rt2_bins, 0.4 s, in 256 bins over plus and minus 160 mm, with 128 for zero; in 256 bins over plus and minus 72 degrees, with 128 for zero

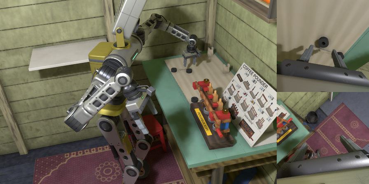R 335 -471 422, 42 0 -91, 0 -100 0, 110. L 300 600 78, -11 14 -98, -80 -60 0, 62. Base. Camera 623 -1301 1162, -30 77 -57, 95 32 -7

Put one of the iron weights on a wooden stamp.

0 128 128 128 128 128 128 0 128 128 101 128 127 128 112 128 128 128
